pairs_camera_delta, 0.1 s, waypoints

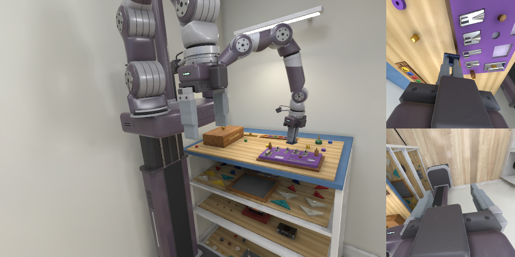R 31 -5 392, 10 97 23, -65 24 -72, 94. L 494 52 940, 4 92 40, -89 21 -40, 11. Base. Camera 405, -11 -97 -23

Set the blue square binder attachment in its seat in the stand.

R: position x=-1 y=+0 z=+0 rotation rx=+0.0 ry=+0.0 rz=-0.2 | L: position x=-30 y=+9 z=-24 rotation rx=-1.1 ry=-7.9 rz=-1.2 grip=-4 | base forward=+0 left=+0 turn_left=+0.0
